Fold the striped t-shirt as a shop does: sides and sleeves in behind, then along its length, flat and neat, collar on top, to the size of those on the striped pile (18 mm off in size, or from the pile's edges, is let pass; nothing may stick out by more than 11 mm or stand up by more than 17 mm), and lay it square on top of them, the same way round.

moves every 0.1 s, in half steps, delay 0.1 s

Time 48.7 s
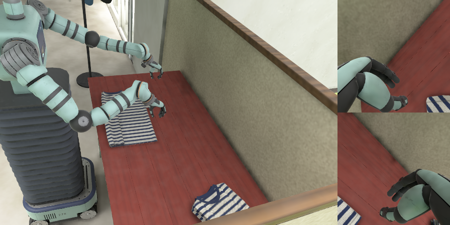C539 R509708497500600500596500528022t512522605i518557606m504557606e432677442 L505708586500600500404500472026t512480604i517441605m504441605e409661594

hold
hold
hold
R497508500e503506497 L499510501e501510499
R497522500e501522501 L499524501e500530494
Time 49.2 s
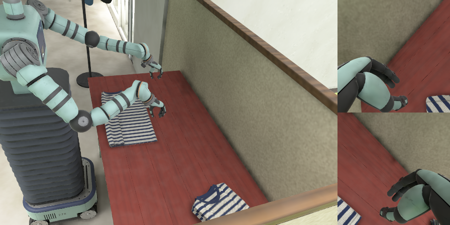C539 R509708497500600500596500528022t512522605i518557606m504557606e432677442 L505708586500600500404500472026t512480604i517441605m504441605e409661594

R497538500e500542506 L497538500e499550493
R500548500e498550507 L497546500e500558492
R500552500e498552507 L500552500e500558492
R497546500500500500500e500550506 L500546500e502554493
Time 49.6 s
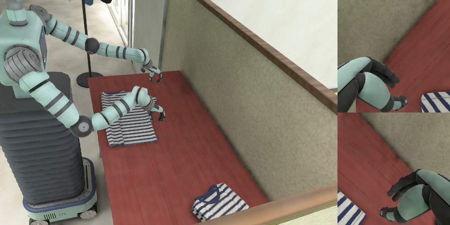C539 R509718497500600500596500528022t512522605i518557606m504557606e432685442 L504718586499600500404499472026t512480604i517441605m504441605e409671593

R497540500e501548504 L497540500e500552497
R497538500500500500500e503544503 L497538500e501550499
R497536500e504544502 L497536500e501550499
R499536499e503544503 L497536500e503550497
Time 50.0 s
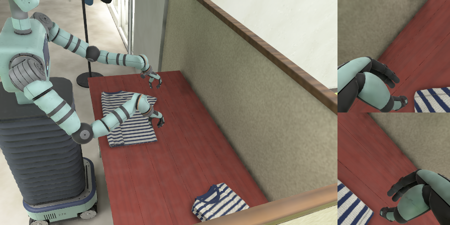C539 R509727497499600500596501528022t512522605i518557606m504557606e432696443 L504727586499600500404499472026t512480604i517441605m504441605e409683592

R499536501500500500500e503544503 L499536499e503550497
R497538500e503546503 L499538499500500500500e504552496
R499536499e503548503 L497538500e503554494
R500536500e503548503 L499536501e502556493
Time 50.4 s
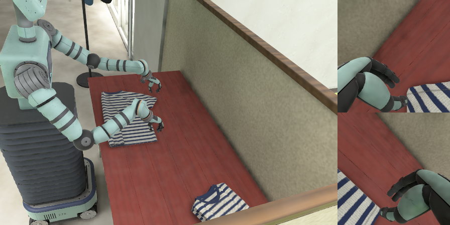C539 R509736497499600500596501528022t512522605i518557606m504557606e432706443 L504736586499600500404499472026t512480604i517441605m504441605e409694591

R499532501e504548504 L499530501e503556492
R497520500e505546506 L499518499e505552490
R497504500e503526506 L499504499501500499500e503530489
hold
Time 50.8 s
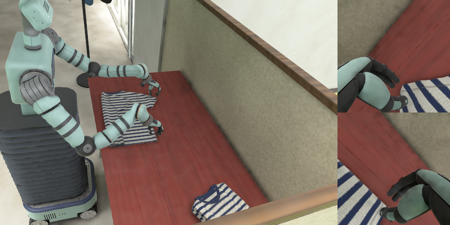C539 R509741497499600500596501528022t512522605i518557606m504557606e433717444 L505741586499600500404499472026t512480604i517441605m504441605e409707590

hold
hold
hold
R500510500 L499510501
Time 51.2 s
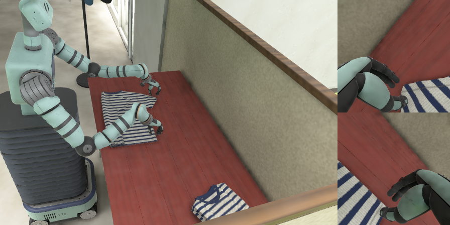C539 R509740497499600500596500528022t512522605i518557606m504557606e433717444 L504740586500600500404500472026t512480604i517441605m504441605e409708589

R500514500 L499514501e500498508
R497518500 L497520500e500496511
R497522500 L497522500e500496511
R497524500500500497500 L499522501e498498510
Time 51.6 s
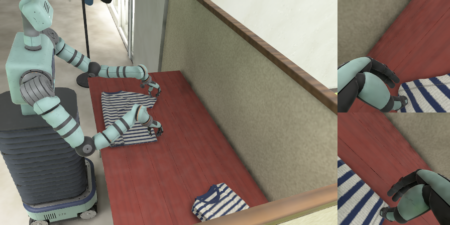C539 R509743497499600500596501528022t512522605i518557606m504557606e432718444 L504743586500600500404500472026t512480604i517441605m504441605e409708590

R497524500 L499524501e500498508
R499520499 L497520500e500496508
R500516500 L497514500e501496507
Le501498504
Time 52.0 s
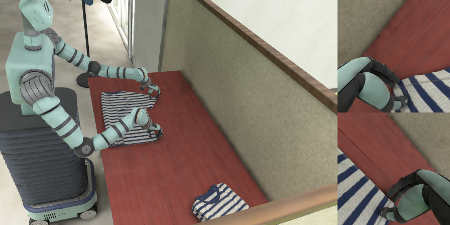C539 R509748497500600500596500528022t512522605i518557606m504557606e431719444 L504748586500600500404500472026t512480604i517441605m504441605e409707592

hold
L500502500
R497502500
hold
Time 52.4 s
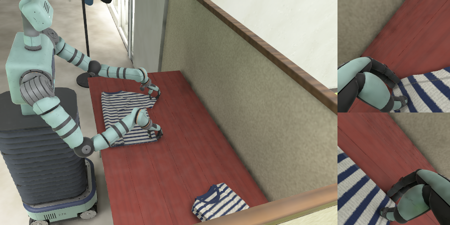C539 R509748497500600500596500528022t512522605i518557606m504557606e431719444 L505748586500600500404500472026t512480604i517441605m504441605e409707593

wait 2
L497502500
R499504499 L497504500
L497506500
R497504500
R497504500
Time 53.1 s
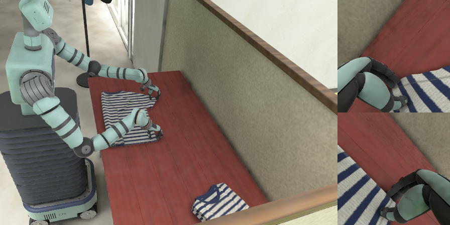C539 R509749497500600500596500528022t512522605i518557606m504557606e430719444 L504749586500600500404500472026t512480604i517441605m504441605e409707593

R499504501 L499504501
R499504501 L499506501
hold
R499506499 L497506500
hold
Rt501499500m500500499 Lt501501500i501500500
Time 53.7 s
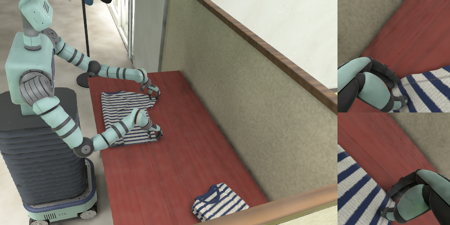C539 R509749497500600500596500528022t512522605i518557606m504557606e430719444 L504749586500600500404500472025t512480604i517441605m504441605e409707593

R500506500 Lt501501501
L500508500m499499500
hold
L497508500
R499506501 Lt501501500m500499501
Li500499500
Rt501505500i500494500m500496501 Lt500495500i499504500m500504500
L497506500m500505500
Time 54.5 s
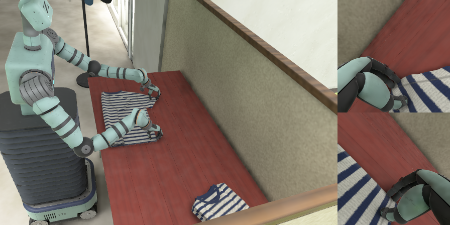C539 R509749497500600500596500528023t512522604i518557606m504557605e431719444 L505749586500600500404500472026t512480605i518441605m503441605e409707593

Ri500493499m500495500 Lt500494500i500504500
Rt500505500i500493500m500494500 L500508500t500494500i500505500m500505500
R499508499t500505500i500494500m500495500 Lt500494500m500505500
Rt500505500i500494500m500495500 Lt501494499i500505500m500505500
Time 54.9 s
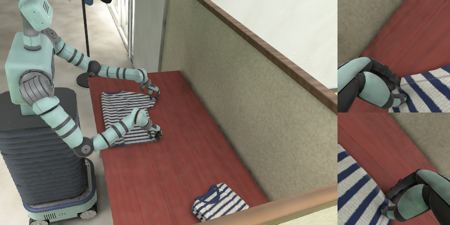C539 R509749497500600500596500528013t513525605i518549606m504551605e431719444 L505749586500600500404500472016t512475605i518446605m503446605e409707593

Rt500506500i500493499m500494500 Lt501493499i500505500m500505500
R500506500t500507500i500493499m500494500 Li500505500m500505500
Ri500494498m500494499 Lt500495500i500505500m500505500
R500508500t501501499m500494499 Lt500496500i500505500m500505500
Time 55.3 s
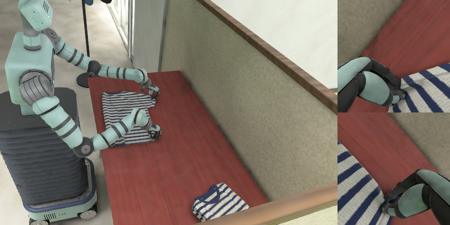C539 R509749497500600500596500528002t512529605i518543606m504544606e430719444 L505749586500600500404500472004t513470604i518452605m503453605e409707593

Rt501513496i499493497m500496498 Lt500495500i500505500m500505500
Rt504529488i497484492m501492495 Lt500494500i500505499m500505500
R499506499t506542476i495476485m501488492 Lt500493499i500506498m500505500
Rt507545471i495473481m501487491 Lt501488496i499508497m501504498
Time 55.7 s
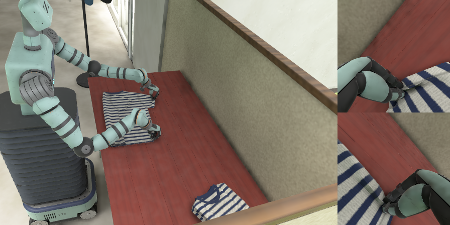C539 R509749497500600500596500528000t512529605i518540605m504541605e431719444 L505749586500600500404500472000t512468606i518456606m503458606e409707593

Ri495474482 Lt503472486i498519491m501509494
R500508500t509541473 L496508501t506459474i496528484m502514491
Rm501486492 Lt507456470i496530481m501515490
R499506499
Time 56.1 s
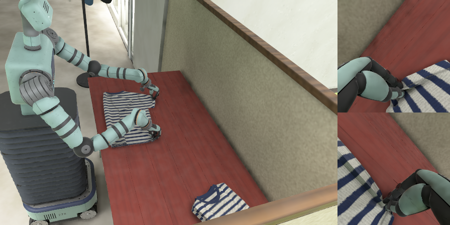C539 R509749497500600500596500528000t510534604i518536603m503541604e430719444 L504749586500600500404500472000t513467605i518457606m505459605e409707593

Lm501514491
Lt508460472
Lt508468476
L500506500t507475481i497520486
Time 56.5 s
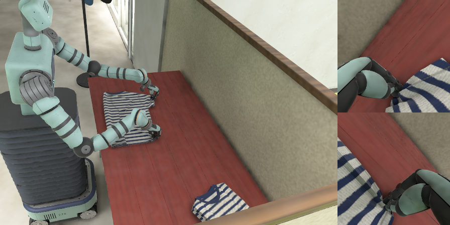C539 R509749497501600500596500528000t510534604i518537603m504541605e430719444 L504749586500600500404500472000t511451599i517466602m503460604e409707593

R499508499
L497506500
hold
R500506500
hold
hold
R499508499
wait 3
R500506500
hold
hold
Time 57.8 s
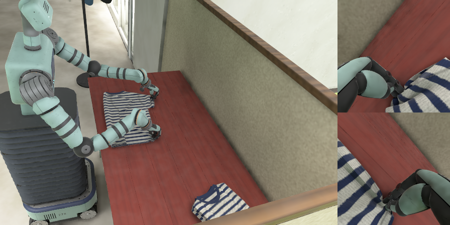C539 R509749497501600500596500528000t510534604i518537603m504541605e430719444 L504749586500600500404500472000t511450599i517466602m503461604e409707593

hold
hold
hold
hold
hold
hold
hold
hold
hold
hold
hold
hold
hold
hold
hold
hold
hold
hold
hold
hold
hold
hold
hold
hold
hold
hold
hold
hold
hold
hold
hold
hold
Rt509540473
hold
hold
hold
hold
hold
hold
hold
hold
hold
hold
Rm501485491
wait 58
R496506498 L497502500
R496504498501500499500 L497496500499498499500e498498510
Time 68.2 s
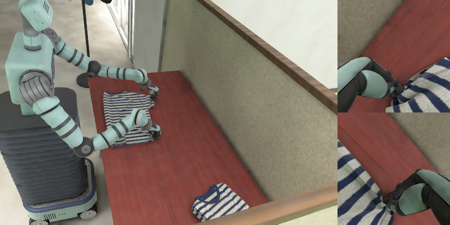C539 R509749497501600500596499528000t510534604i518536603m503541605e431719444 L504749586500600500404500472000t511450599i517466602m503461604e409707593

R496500498 L494488500
R494496497502500496500 L493480498500500497500
R494492497 L492478497
R494490497502500496500 L492478497501500499500
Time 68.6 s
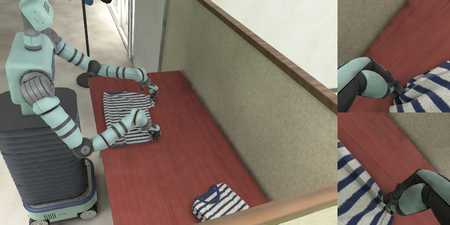C539 R508748497502600501596498528000t510534604i518536603m503541605e429719443 L504747586501600500404501471000t511450599i517467602m503460605e408707594

R493490498502500496500 L493478498500500497500
R494492500502500496500 L493478498500500497500
R494492500502500496500 L493478498500500497500
R494492500502500496500 L493480498502500496500t504487493i499509494m501507495
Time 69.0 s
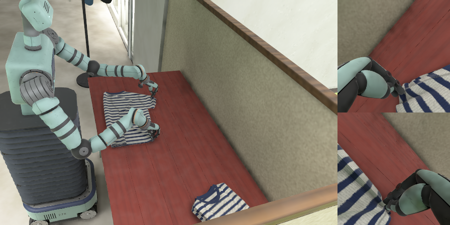C539 R508746497505600502596494528000t510534604i518536603m503541605e428720442 L503741586503600500404503471000t511450599i517467602m503460605e407708595

R496494498 L494484500t503492497i500506496m501505496
R496496498500500497500 L494490500t502497500i500503497m500503497
Lt501502503i502500498m500503499
Lt500507504i502498499m500501500
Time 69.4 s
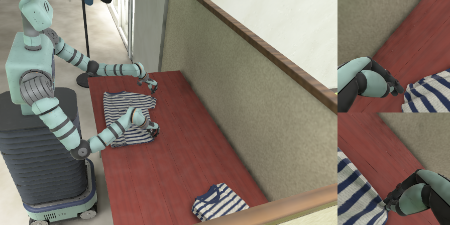C539 R507744497508600502596492528000t510534604i518536603m503541605e427720441 L502737585505600501404505471000t511450600i517464602m503459605e406709596

Lt499514505i501493501m500499501
hold
Lt499511503
Lt498510503i501498501m501499500
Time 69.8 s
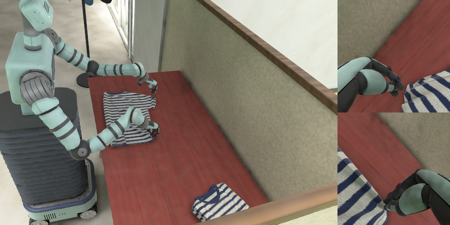C539 R507744497508600502596492528000t510534604i517535603m503541605e427720441 L502737585505600501404505471000t512453602i520460601m503459605e406709596

hold
Lt498509503
hold
Li501498501
Lt497510503
Li502498501
Lt496510503
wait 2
Lt495509502
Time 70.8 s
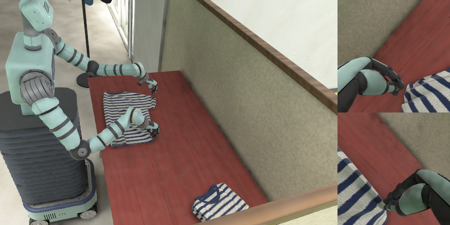C539 R507744497508600502596492528000t509534604i517535603m503541605e427720441 L502737585505600501404505471000t513454603i521460602m503458605e406709596

hold
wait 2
Lt495506502i502500500m500501499
L499502499t495511503i502498500m499496500
L499504499t495524505i502484503m499488501
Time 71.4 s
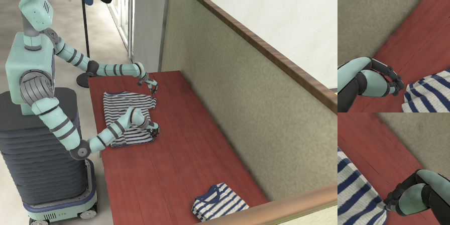C539 R507744497508600502596492528000t509534604i517535603m503541606e427720441 L502737585505600501404505471000t513455602i522460602m503459605e406709596

L499504499500500503500t495530504i501472502m499478501
L499506499t496530502i499475501m499478501
Lt500518500i497485500m501484500
L497504497499500501500t501510499
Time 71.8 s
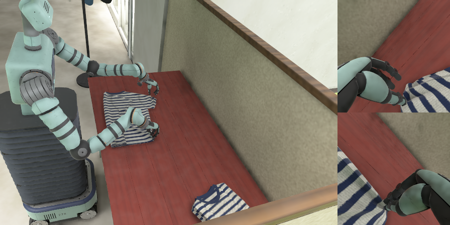C539 R507744497508600502596492528000t509534604i517535603m503541606e427720441 L502738585503600501404504471030t508481607i523437604m502439606e407709595

L497506497t502504499i498498501
L499506499500500503500t502501499i498500501
L499506499
L499504496t502500499
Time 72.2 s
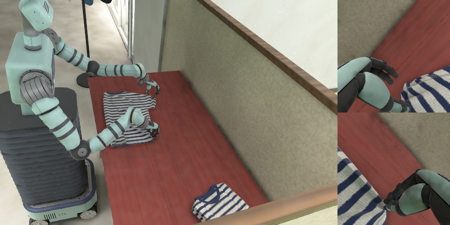C539 R507744497508600502596492528000t509534604i517535603m503541606e427720441 L502739585502600500404502471046t510490606i520431605m503431606e407708595

Ri496478484 L499504496i499500500
L499504499500500503500i499500500
L499504499
L499504499
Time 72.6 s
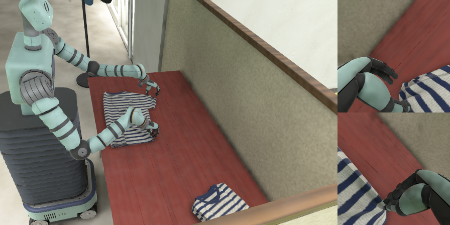C539 R507744497508600502596492528000t509534604i517535603m503541606e427720441 L502740584501600500404501471046t511490605i519431605m503431606e407708594

Lt501500499i499500500
hold
hold
hold
hold
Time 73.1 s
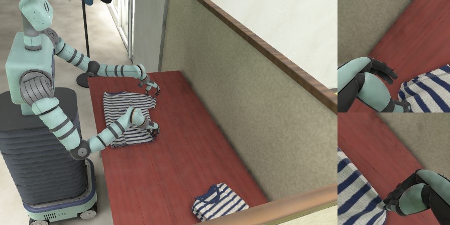C539 R507744497508600502596492528000t509534604i517535603m503541606e427720441 L502740584500600500404500471046t512490604i518431605m503431606e408708594

hold
L497506500
Rt509536479i496481488m501487492 L494512500
Rt507531484i497485491m501489494 L493516498
Rt507527487i498487492m501490494 L492518497500502500500
Rt506525489i498489494m501491495 L492520497
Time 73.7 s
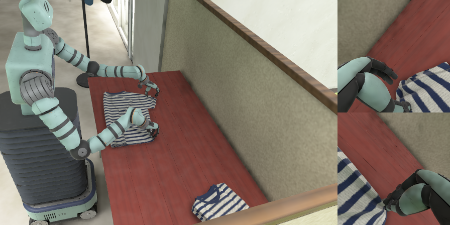C539 R507744497508600502596492528000t509534604i517535603m504541606e427720441 L501743584500600500404500471046t512490604i518431605m503431606e407709594

Rt506523490i498490494m501492495 L492520500
Rt506521491i498491495m501493496 L493518498
Rt506519492i498491495 L494514500
Rt506518493i498492496 L496508498499500501500
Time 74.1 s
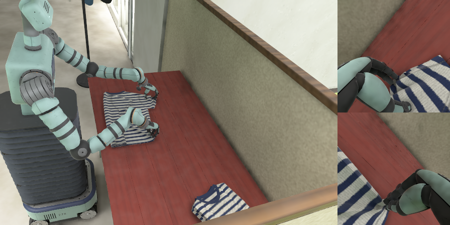C539 R507744497508600502596492528000t509535604i518536603m503540605e427720441 L500747583500600500404500472046t512490604i518431605m503431606e405711594

Rt506517493m502494497
Ri498492496
Rt506514494
Rt506514495
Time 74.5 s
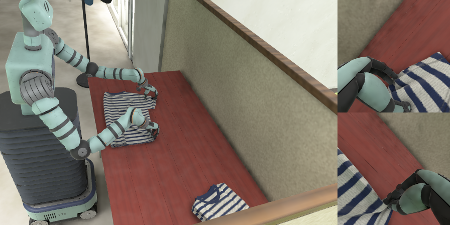C539 R507744497508600502596492528000t508538603i518535603m503542606e427720441 L499748583499600500404499472046t512490604i518431605m503431606e405711594

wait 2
Rt507513495 L499504501
Ri499493496 L499506501
L497506500
L497506500
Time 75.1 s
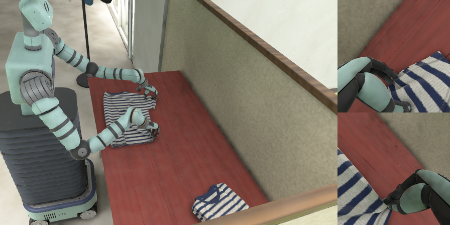C539 R507744497508600502596492528000t507538603i517536603m503543607e427720441 L499748583499600500404499472046t512490604i518431605m503431606e405711594

L499506499
L499508499m500500499
L497508500
L497508500500500500500
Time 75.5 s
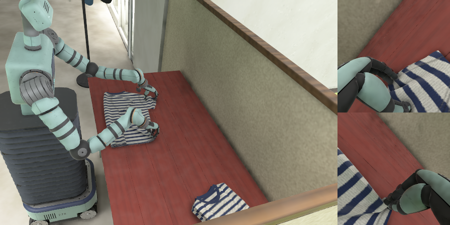C539 R507744497508600502596492528000t507538603i517536603m503543607e427720441 L499749583500600500404500472046t512490604i518431605m503432605e405711594

Li500501500
Lt501500501
Lm501500501
Li500501501
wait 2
Lt501500500
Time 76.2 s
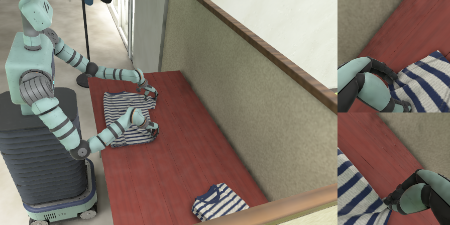C539 R507744497508600503596492528000t507538603i517536603m503543607e427720441 L499749583500600500404500472045t512490605i517432606m504432605e405711594

Lt501496500i500505500m500505500
L494508500
L492508500t500496500m500505500
L490508498t500495500i500506500m500505500
L490508498i500506500m500505500
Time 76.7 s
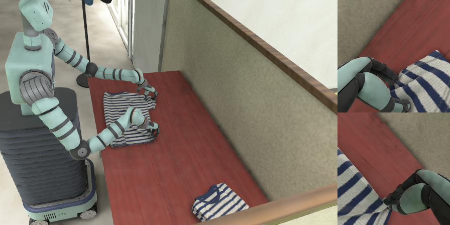C539 R507744497508600503596492528000t507538603i517536603m503543607e427720441 L499749583500600500404500472038t513487605i517435606m504436605e404711594

Lt500495500i500507500m500505500
L493508498t500495500i500508500m500505500
L490508498t500495499i500508499m500505500
L492508500t500494499i500508499m500505500
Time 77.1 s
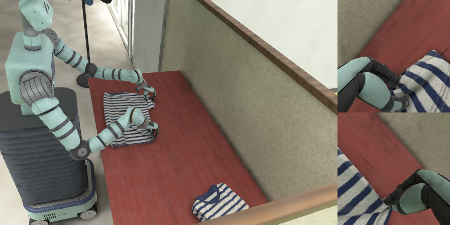C539 R507744497508600503596492528000t507538603i517536603m503543607e427720441 L498749583500600500404500472027t512482605i517442606m504443605e403712594

L492508500t500495500i500507500m500505500
L492508500i500505500m500505500
L492508500t500496500i500506500m500505500
L492508500t500495500i500507500m500505500
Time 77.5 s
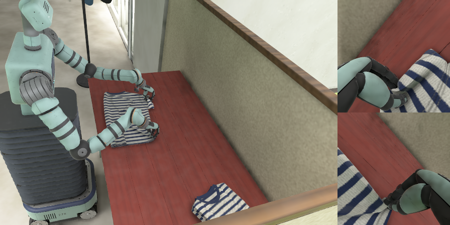C539 R507744497508600503596492528000t507538603i517536603m503543607e427720441 L496749582500600500404500472015t513476605i517449606m504449605e402713594

L492508497t500495500i500506500m499505500
L492508497t500495500i500508499m499505500
L492508500t500494500i500508498m500505500
L492508500t500494500i500507498m500505500
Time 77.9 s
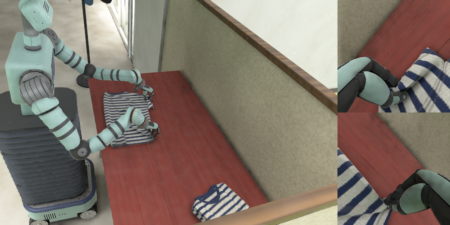C539 R507744497508600503596492528000t507538603i517536603m503543607e427720441 L495749582500600500404500472004t512472605i518455606m503455605e401714594

Lt500493500i500502500m500506500
Lt500498499i500502499m500506499
L497508500t501490497i499507497m501504498
Lt501483495i499511496m501506497
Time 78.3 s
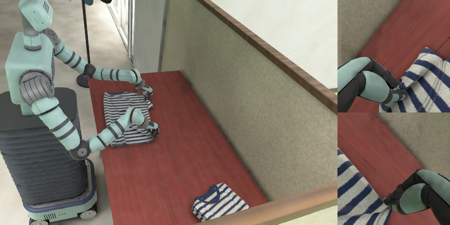C539 R507744497508600503596492528000t507538603i517536603m503543607e427720441 L495749582500600500404500472001t513472606i518457606m503458606e401714594

L497506500t502478492i498513494m501507496
hold
hold
Li495511495
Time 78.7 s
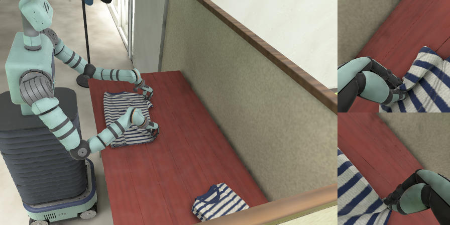C539 R507744497508600503596492528000t507538603i517536603m503543607e427720441 L495749582500600500404500472000t512471606i522459605m504458606e401714594

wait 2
R497500500 L497502500
R497498500501500499500 L496498501
R496498498500500497500 L493488501500500497500
R493496498502500496500 L490478501502500496500
R492494500502500496500 L487474501502500496500
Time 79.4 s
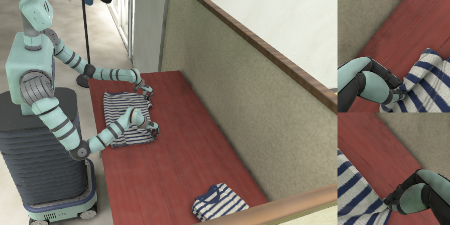C539 R507744496509600503596491528000t507538603i517536603m503543607e427721441 L494747582500600500404500472000t512471606i521459605m504458606e400715594

R492494497500500494500 L486472500502500496500
R490494498502500493500 L484472498502500496500
R490494498502500493500 L483474497502500496500
R489496497502500496500 L482478498502500496500
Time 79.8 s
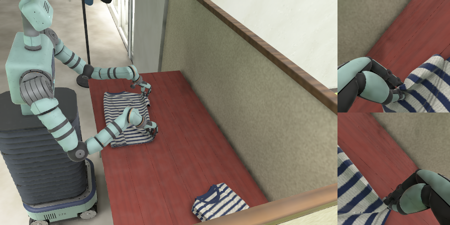C539 R505742496513599504595486528000t507538603i517536603m503543607e425721439 L492741582504600501404504472000t512471606i521459605m504458606e398716595

R489496497502500496500 L479480498503500494500
R489496497502500493500 L477482496502500493500
R489494497502500493500 L476482495502500493500
R489496497502500496500 L473484495503500494500
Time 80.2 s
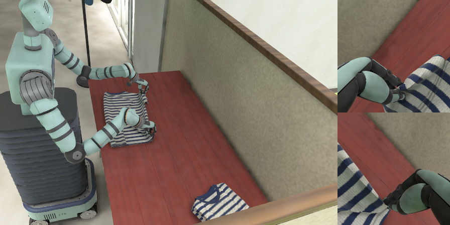C539 R503741496517598505594482528000t507538603i517536603m503543607e422722438 L487736581508600502404509472000t512471606i521459605m504458606e394719595

R486496497502500496500 L470484495502500496500
R486496497502500493500 L468486495500500494500
R486496497502500493500 L468488492502500493500
R487498495502500496500 L468490492503500494500
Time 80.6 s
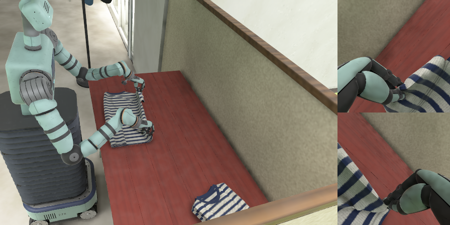C539 R501740495522597507593477528000t507538603i517536603m503543607e419723436 L481732580513599503405513472000t512471606i521459605m504458606e389722595

R489498497502500496500 L472492493502500496500e481510504
R492500497 L482496495e487506504
R494500497 L487500498e492504500
L493500498e496502501
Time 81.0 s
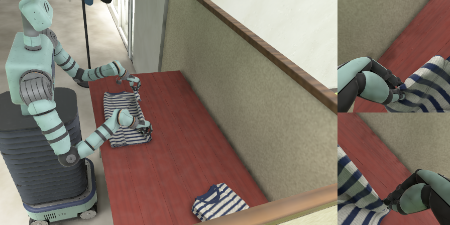C539 R499739494524597507593475527000t507538603i517536603m503543607e416724435 L476730579516599505405517472000t512471606i521459605m504458606e385724595

R497500500
hold
hold
L497502500501500499500
hold
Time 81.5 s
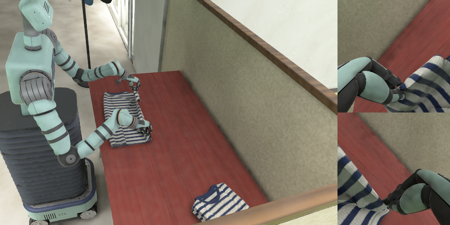C539 R499739494524597507593475527000t507538603i517536603m503543607e416724434 L475730579516599505405517472000t512471606i521459605m504458606e385725595

hold
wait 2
R497502500500500497500 L494500500
R493500498 L490500498500500497500
R489500497502500496500 L482502495500500494500
